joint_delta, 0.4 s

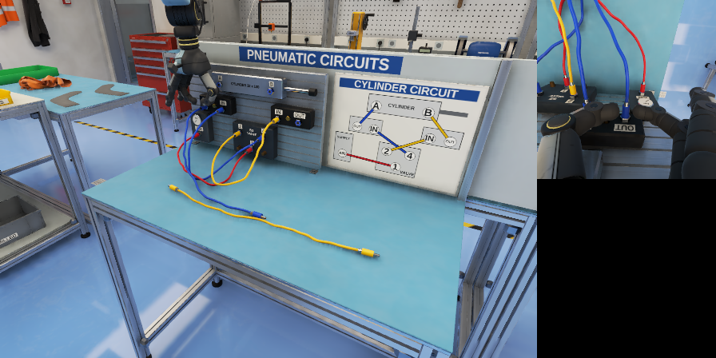R joints 12 54 21 85 -27 41 -65, 850 15 982, 8 -1 -100, 9 100 0, 19, tips 0 -23 157, 30 108 170, 0 20 159, -30 109 169. Torso joints 655. Base. Camera -16 -624 1268, 80 36 -48, 41 -91 -1

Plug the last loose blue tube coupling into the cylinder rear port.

R528417473660514421565508t500496501i500516488m500505500r500515488 B500500500
